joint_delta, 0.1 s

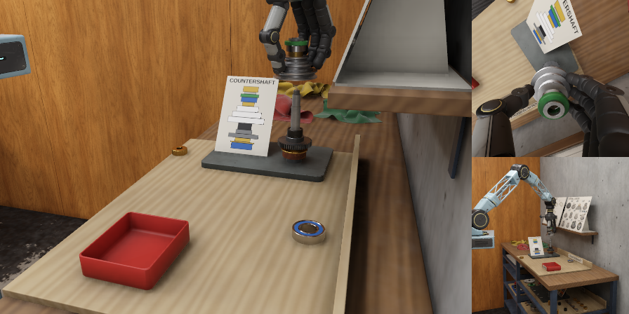R joints -26 41 13 84 -10 53 -23, 686 447 251, 1 3 -100, 42 91 4, 66, tips 0 -42 176, 30 36 178, 0 47 179, -30 36 177. Torso joints 649. Camera 959 -362 373, -42 83 -37, 90 45 -2

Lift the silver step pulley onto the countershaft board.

R520462504549505491487485t500516497i500497499m500483498r500496500
